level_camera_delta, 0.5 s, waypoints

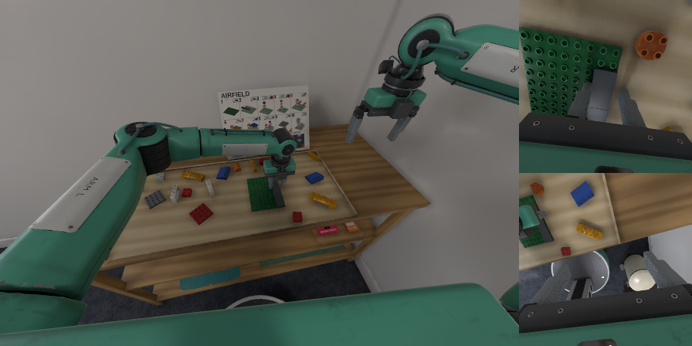R 300 271 390, 0 100 0, 100 0 9, 110. L 70 541 450, -2 100 0, 99 2 17, 41. Base. Camera 569, 0 73 69, 100 0 0

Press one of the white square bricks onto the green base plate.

R500499500500500500500 L466474503500512499494 B500500500
